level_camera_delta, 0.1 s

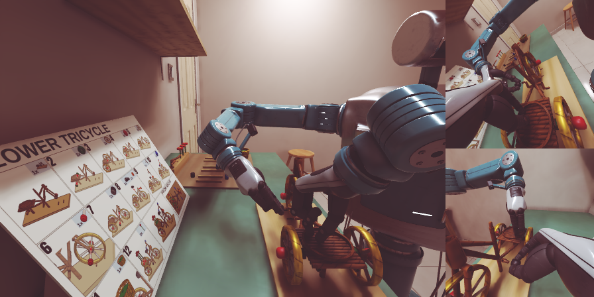R 117 239 409, 67 74 -2, -3 0 -100, 3, tips 16 35 124, 16 60 125, 7 45 63. L 155 230 309, -1 100 1, 49 1 -87, 0, tips 16 -37 124, 16 -56 125, 6 -44 74. Base. Camera 1121, 0 25 97, 100 1 0

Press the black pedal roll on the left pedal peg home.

R499501499500501500497t502512496i502489496m500500500 L499517499499500499512t497507502i497486502m500500499 B500500500
